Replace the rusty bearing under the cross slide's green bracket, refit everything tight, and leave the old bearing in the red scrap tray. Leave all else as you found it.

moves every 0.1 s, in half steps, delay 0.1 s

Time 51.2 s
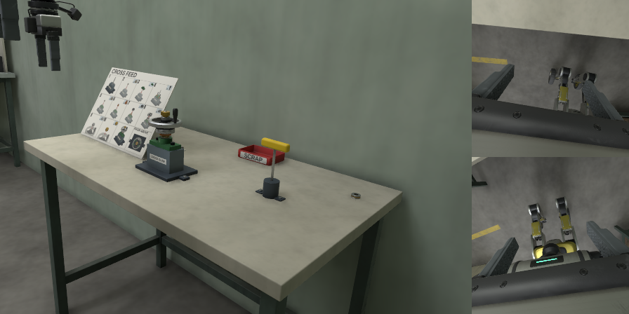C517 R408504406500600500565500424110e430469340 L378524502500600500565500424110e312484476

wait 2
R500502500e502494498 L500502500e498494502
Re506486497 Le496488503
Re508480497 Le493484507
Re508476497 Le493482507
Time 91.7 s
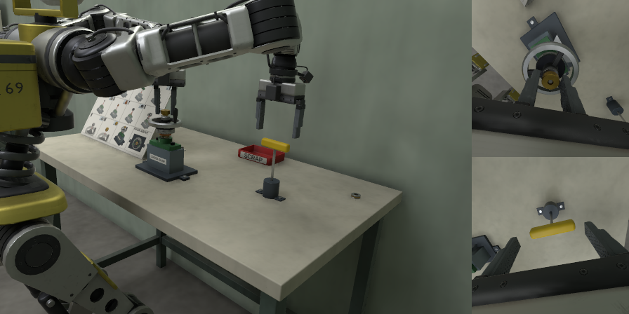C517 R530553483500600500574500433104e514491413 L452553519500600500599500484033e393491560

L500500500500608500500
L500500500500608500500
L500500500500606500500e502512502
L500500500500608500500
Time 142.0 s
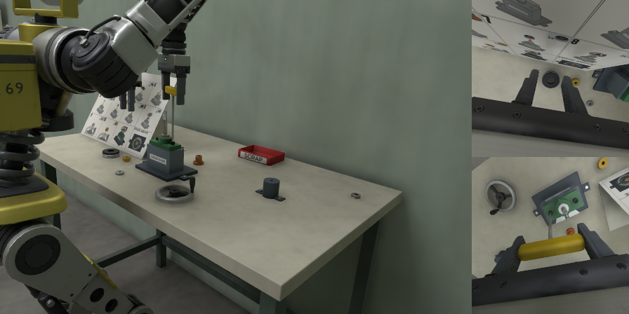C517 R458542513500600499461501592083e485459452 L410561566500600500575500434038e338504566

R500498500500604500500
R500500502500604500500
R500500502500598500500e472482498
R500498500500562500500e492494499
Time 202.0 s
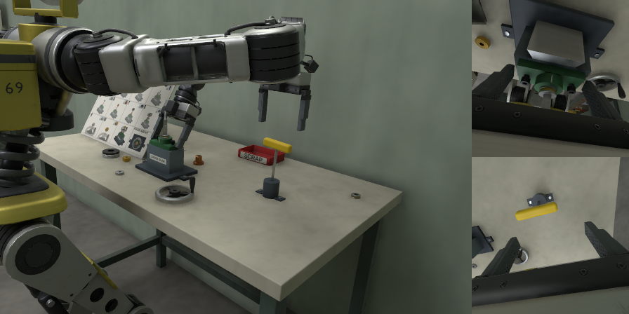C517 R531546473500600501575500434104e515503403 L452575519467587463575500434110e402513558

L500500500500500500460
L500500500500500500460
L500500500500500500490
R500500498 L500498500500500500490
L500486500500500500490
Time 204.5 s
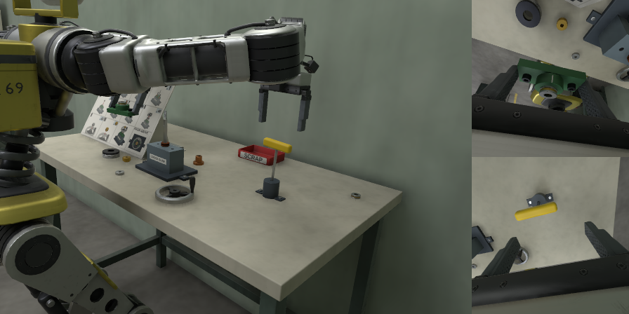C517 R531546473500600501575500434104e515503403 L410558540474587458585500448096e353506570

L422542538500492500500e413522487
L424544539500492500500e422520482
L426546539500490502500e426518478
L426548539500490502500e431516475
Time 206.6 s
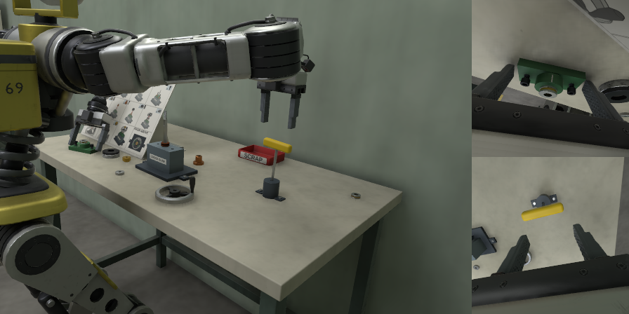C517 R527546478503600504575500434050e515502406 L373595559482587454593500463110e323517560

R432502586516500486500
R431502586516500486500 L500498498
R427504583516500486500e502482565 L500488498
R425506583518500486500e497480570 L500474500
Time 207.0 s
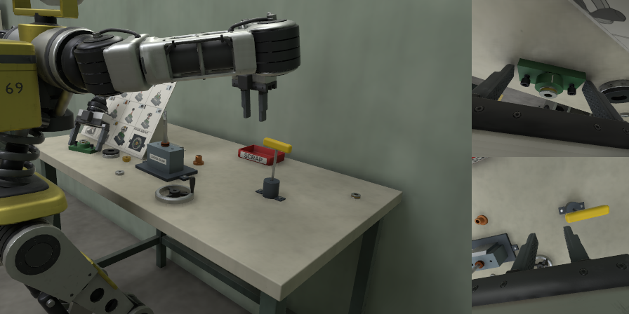C517 R512547497513598515575500434042e516499419 L373595558481587454593500463110e322517560

R423508579518500486500 L500458502
R422510577518500486500 L500450500
R420512572516500486500 L500458500
R417516568516500486500 L500474502
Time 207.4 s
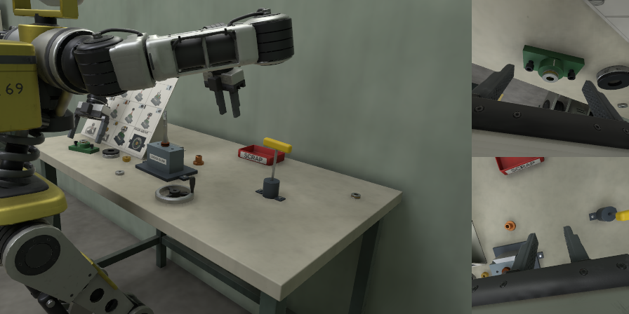C517 R495549514524593527575500434042e514496437 L373586558482587454593500463110e320515558

R413522561518500486500 L500488500
R411526553518498488500
R408530541516498488500
R406538524516500486500 L500500500
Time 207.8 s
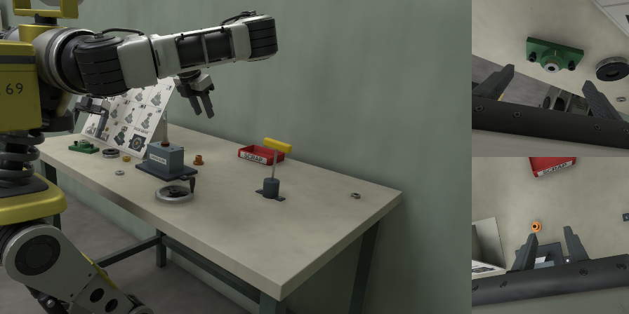C517 R476554527533586538575500434042e507497458 L373583558482587454593500463110e319515558

R411548499516500486500
R420552476516500486500
R439556460516500488500
R455558456513500492500
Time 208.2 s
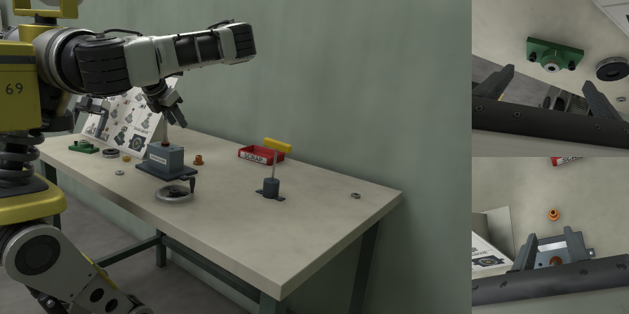C517 R457565525542577548575500434042e497502473 L373583558482587454593500463110e320515558

R478550471507500495500
R493538489
R500520498
hold
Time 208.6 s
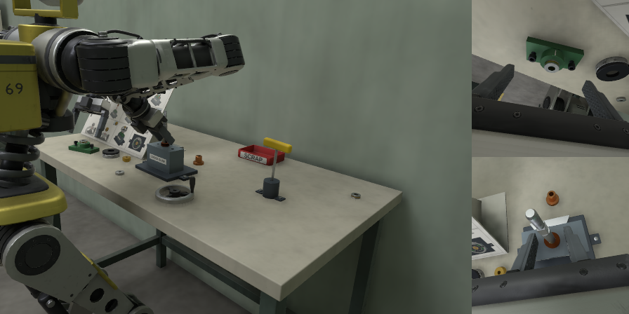C517 R453574520545573551575500434042e494508476 L373583558482587454593500463110e320515558

R500502500
hold
R500500500500500500460
R500498500500500500460
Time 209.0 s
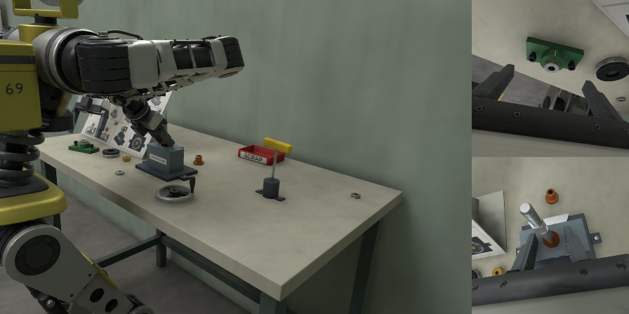C517 R453575520545573551575500434041e494508477 L373583558482587454593500463110e320515558

R500498500500500500473
hold
R500498500
R500482500
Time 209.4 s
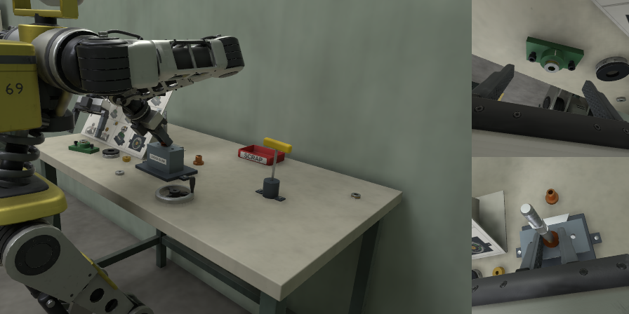C517 R453574520545573551575500434024e494508476 L373583558482587454593500463110e320515558

R500460500
R502438500
R500422500
R500416500
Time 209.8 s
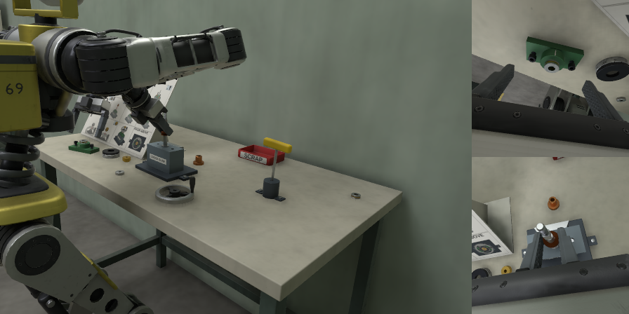C517 R453562520545573551575500434024e495500474 L373583558482587454593500463110e319515558

R502418500
R504432502
R509450507
R534478520500498500500
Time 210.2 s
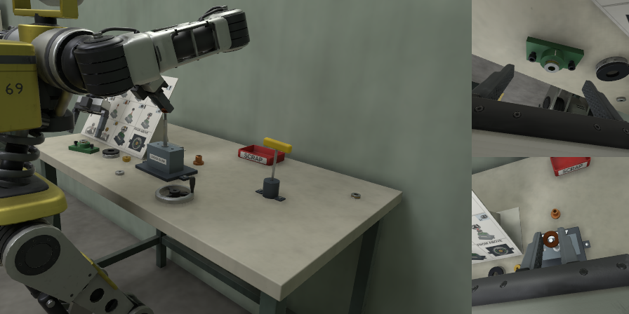C517 R454547520545573551575500434024e496492470 L373583558482587454593500463110e320515558

R562504536500496500500
R579522544500496500500
R584530549502496500500
R584536549502494500500
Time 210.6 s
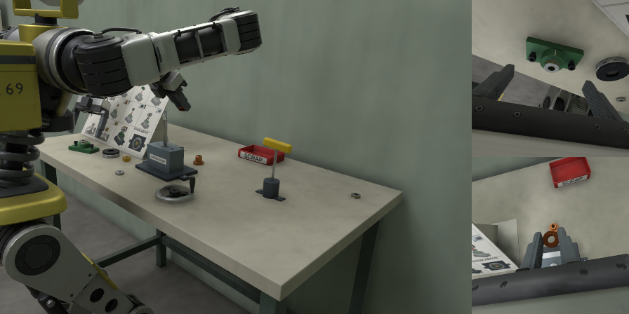C517 R469550529543573552577500436024e504495461 L373583558482587454593500463110e320515558

R585538547500494500500
R585540547500496500500
R583540547500496500500
R582542549500494500500
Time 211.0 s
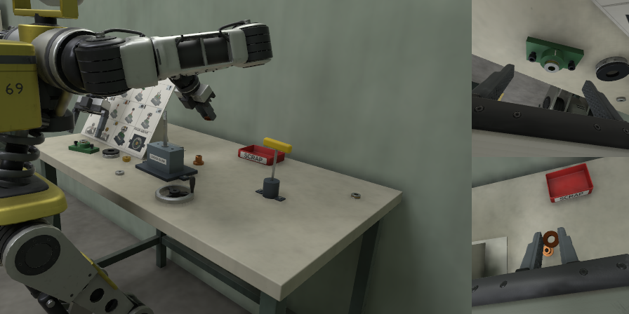C517 R488559540541574554579500439024e509502455 L373583558482587454593500463110e319515558

R583542547502494500500
R583542547502494500500
R583544547
R580546549500496498500
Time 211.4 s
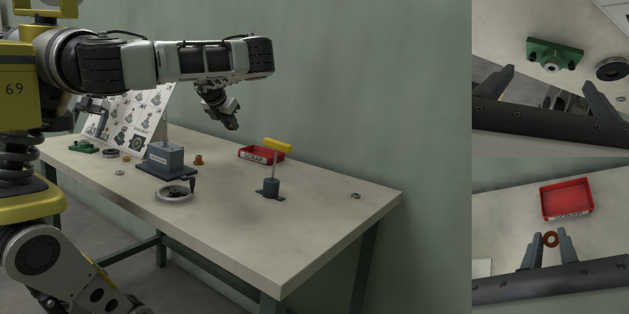C517 R507568550539574555581501442024e510508455 L373583558482587454593500463110e319515558

R576546548500494500500
R573546544500494500500
R568544539502496500500
R547534528502496500500
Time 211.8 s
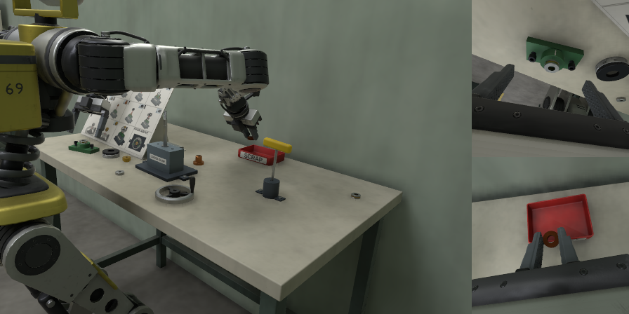C517 R523578560537573557583500445024e507516460 L373583558482587454593500463110e319515558

R526522517
R509512509
hold
hold
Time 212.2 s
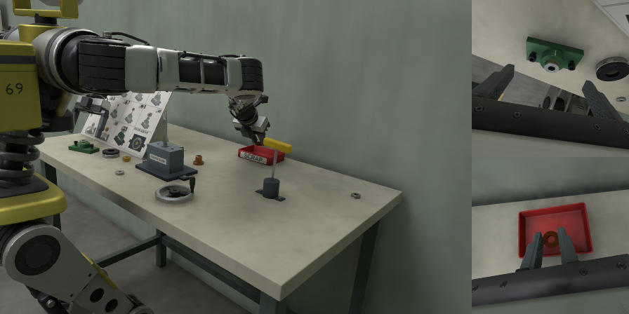C517 R527581562537573558584501446024e506518462 L373583558482587454593500463110e319515558

R500500500
R502502502
R507512509
R510526515
R507544511
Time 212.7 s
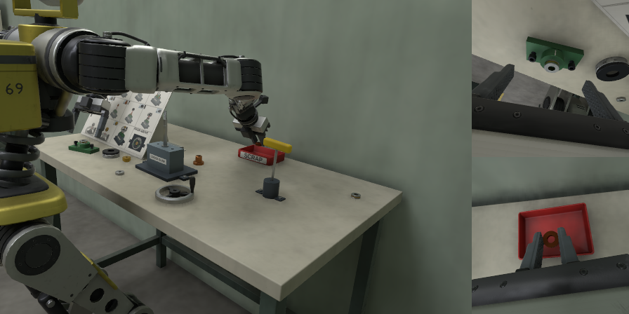C517 R528583564537573557584501446024e504520464 L373583558482587454593500463110e320515558

R503554504
R500546500
R500530500
R500514500
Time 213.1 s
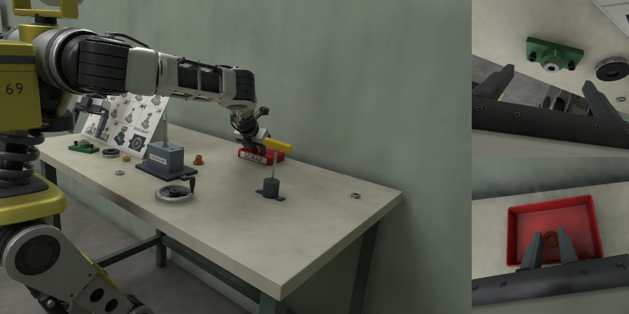C517 R528593565537573558584501446024e502526466 L373583558482587454593500463110e320515558

hold
hold
hold
R500500500500500500516
hold
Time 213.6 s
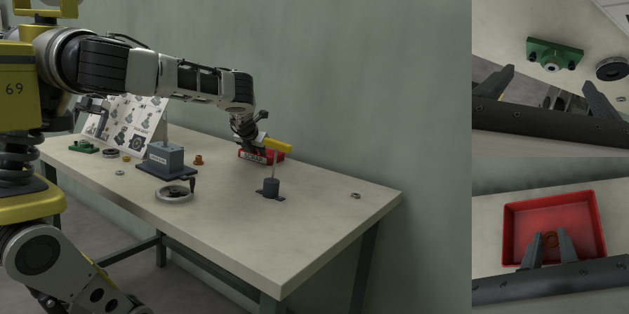C517 R528594565537573557584501446024e501527466 L373583558482587454593500463110e320515558

hold
hold
R500490500
R500472500
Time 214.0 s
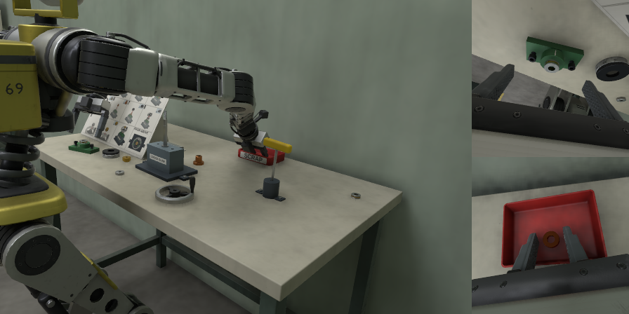C517 R528594565537573557584501446040e502526466 L373583558482587454593500463110e319515558

R507458493500502500500
R519452480500506500500
R537454460500508500500
R554466438500510500500e535464446
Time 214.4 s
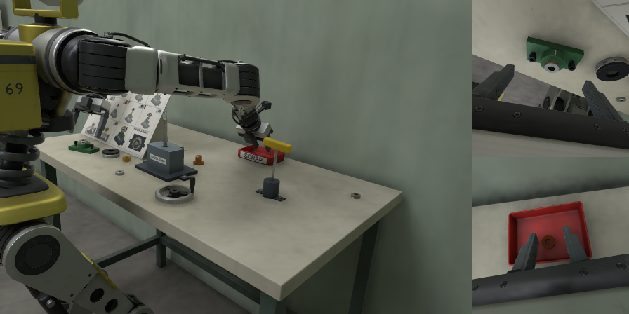C517 R532584560539573556582501443040e506520461 L373583558482587454593500463110e319515558

R566478424498514500500e534470438
R568486422498514500500
R568492422500514500500
R569494420500514500500
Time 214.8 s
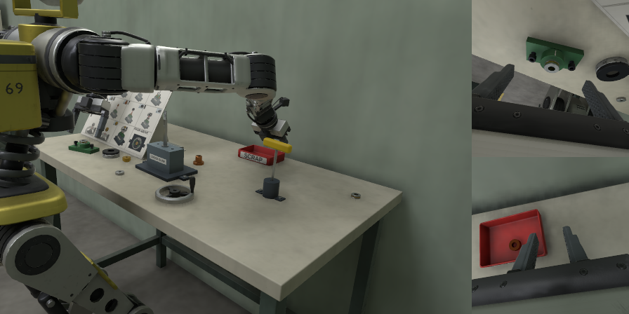C517 R547580543544573552576500435040e513515447 L373583558482587454593500463110e320515558

R569496420500514500500
R569498420500512500500
R569502420500512500500
R569502420500514500500
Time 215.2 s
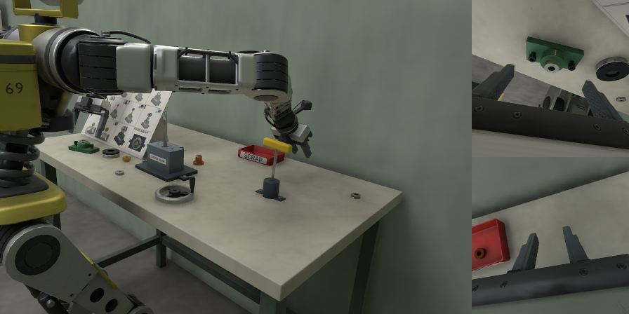C517 R562579525549573547569500428040e517515434 L373583558482587454593500463110e320515558

R569504420500514500500
R569506420500514500500
R569508420498514500500
R568510422498514500500
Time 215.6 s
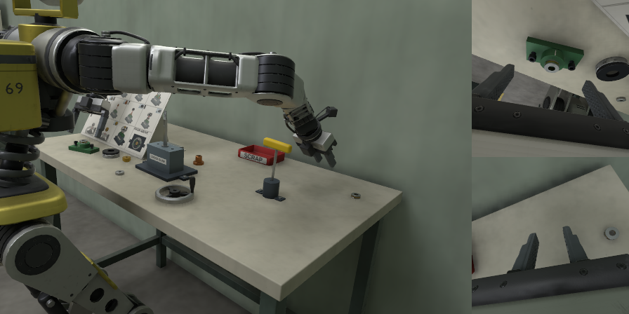C517 R577581508554573542561500421040e518515424 L373583558482587454593500463110e320515558

R566514424500514500500
R562518427500512500500e500504482
R548518442500510500500
R531516466500506500500
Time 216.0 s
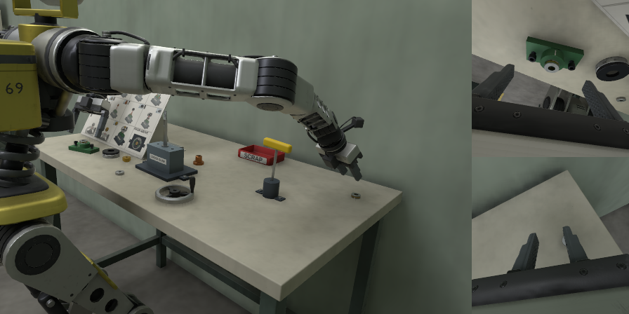C517 R590584493557573536554500416040e518517420 L373583558482587454593500463110e320515558

R514516482500504500500
hold
hold
hold
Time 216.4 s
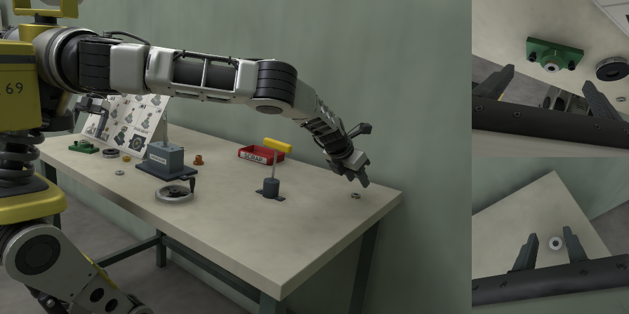C517 R592586490558573536552500415040e518518420 L373583558482587454593500463110e320515558

R501518496
R499534492
R499542494
R498538498
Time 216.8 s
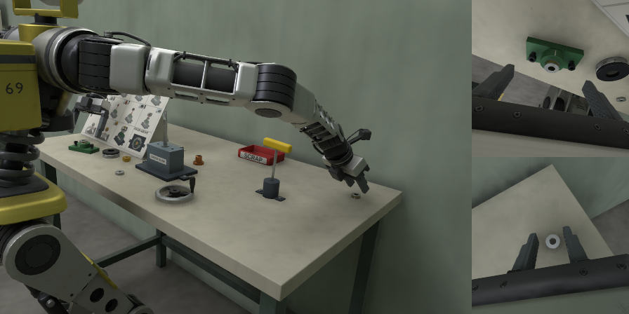C517 R592592489558573535552500415040e517520421 L373583558482587454593500463110e320515558

R498524500
R500508500
hold
hold
R500480500
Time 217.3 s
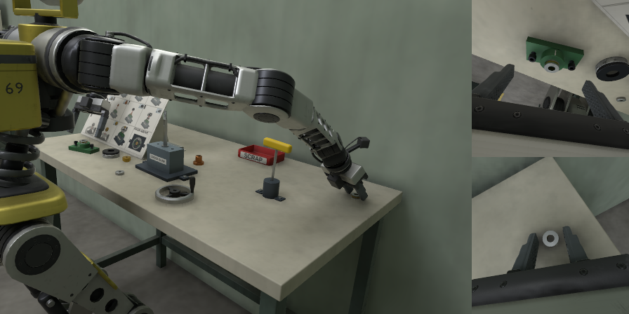C517 R592595489558573536552500415040e517522422 L373583558482587454593500463110e320515558

R500460500
R500456500
R500466500
R500480498
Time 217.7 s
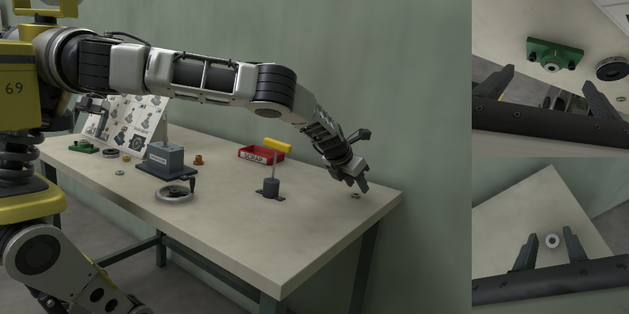C517 R592588489558573536552500415040e518518419 L373583558482587454593500463110e320515558

R500492500
hold
hold
R502520502
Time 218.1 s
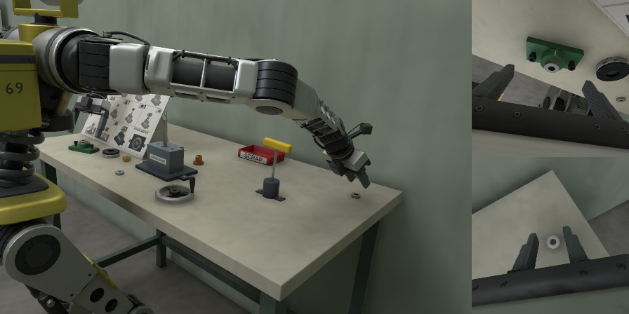C517 R592586489558573535552500415040e518518418 L373583558482587454593500463110e320515558

R505538505
R503544504
R502536500
R500520498
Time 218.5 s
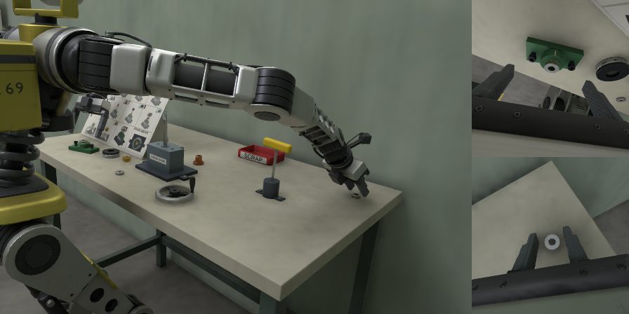C517 R593594490558573535552500415040e517522422 L373583558482587454593500463110e320515558

hold
hold
R498480500
R500462500
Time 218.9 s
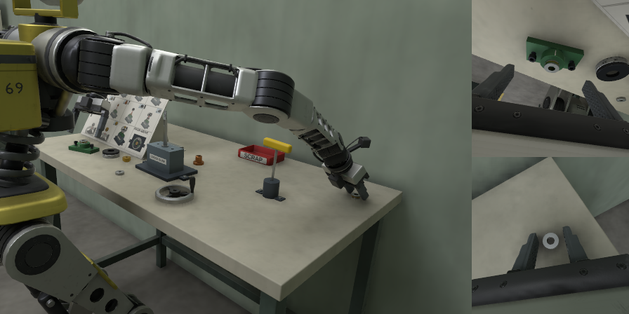C517 R593594490558573535552500415040e517522422 L373583558482587454593500463110e320515558

R500456500
R500466500
R500480500
R500494500
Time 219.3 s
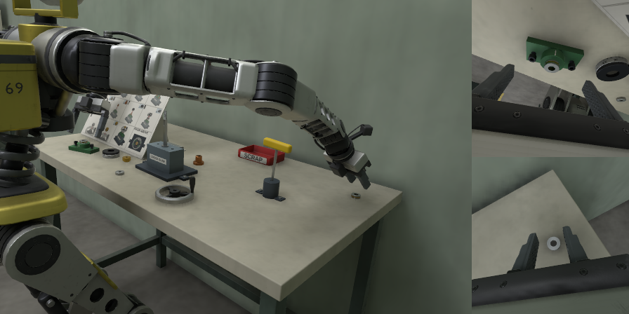C517 R593586490558573536552500415040e518518419 L373583558482587454593500463110e320515558

hold
hold
R500520500
R500538500
R500542500
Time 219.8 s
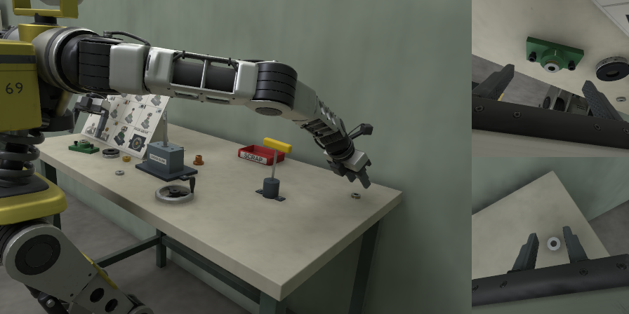C517 R593589490558573536552500415040e517520421 L373583558482587454593500463110e320515558

R500536500
R498522500
hold
hold
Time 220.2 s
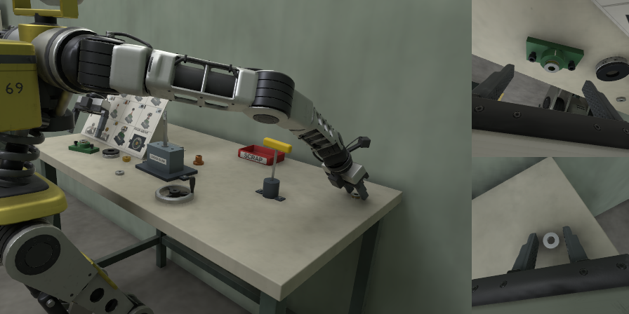C517 R593595490558573536552500415040e517523422 L373583558482587454593500463110e320515558

hold
R500500500500500500460
hold
hold
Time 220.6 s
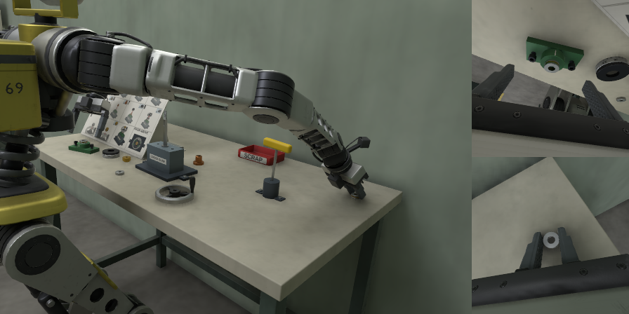C517 R593595490558573536552500415024e517523422 L373583558482587454593500463110e320515558

hold
R502488502
R501468506
R498442518
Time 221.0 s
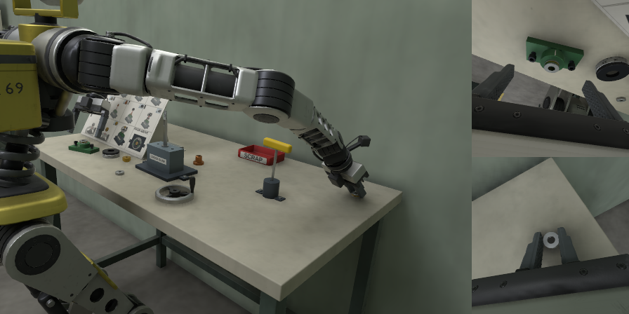C517 R593592490558573536552500415024e517521422 L373583558482587454593500463110e320515558

R490418533e502458498
R474408543e504450502
R458408545
R442418541
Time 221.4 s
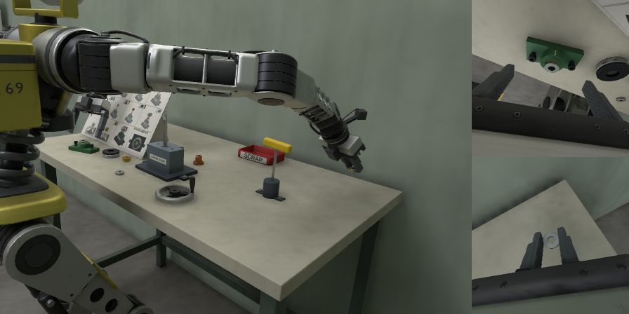C517 R587573499558573536552500415024e518512421 L373583558482587454593500463110e320515558

R427428537
R415436533
R409446531
R404456528
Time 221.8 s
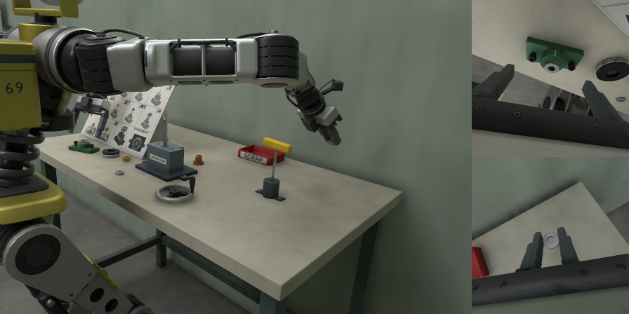C517 R569559506558573536552500415024e517505418 L373583558482587454593500463110e320515558

R398462525
R394466523
R392472522
R393478520e497478526
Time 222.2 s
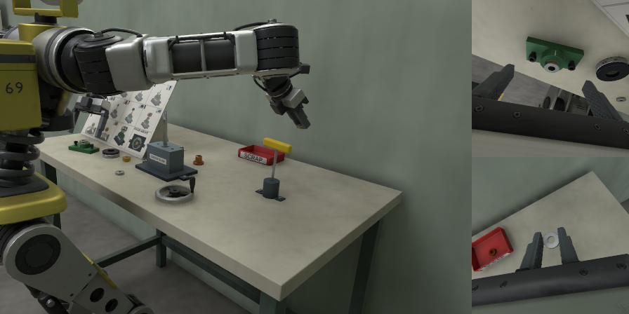C517 R547551511558573536552500415024e517501420 L373583558482587454593500463110e320515558

R391480518e496476530
R389484516e493474539
R389488514e492478547
R389490514
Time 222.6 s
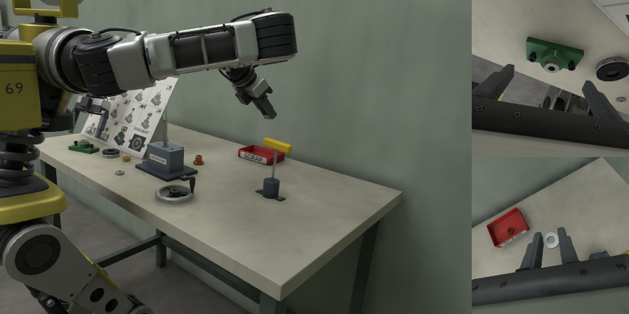C517 R523547514558573536552500415024e516496428 L373583558482587454593500463110e320515558

R389492514
R388494512
R388494510
R388496510
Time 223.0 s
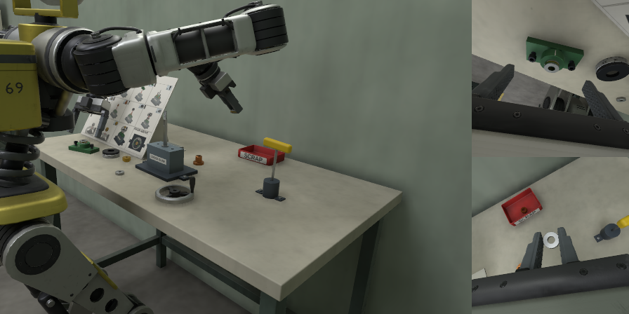C517 R498545517558573536552500415024e512492443 L373583558482587454593500463110e320515558

R390498510
R390500508
R388502508e440482587
R390504506e425464581
